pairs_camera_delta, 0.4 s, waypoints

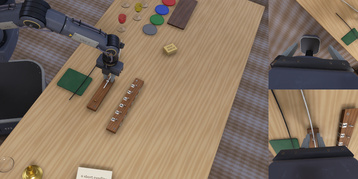R -116 -54 1475, -11 55 83, 90 40 -16, 25. L -294 -462 1456, -11 56 82, 18 83 -53, 110. Camera 2036, 11 -56 -82

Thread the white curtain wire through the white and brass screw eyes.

R: position x=-9 y=+20 z=-16 rotation rx=-12.9 ry=-8.4 rz=-2.9 | L: position x=+0 y=+0 z=+0 rotation rx=+0.0 ry=+0.1 rz=+0.0
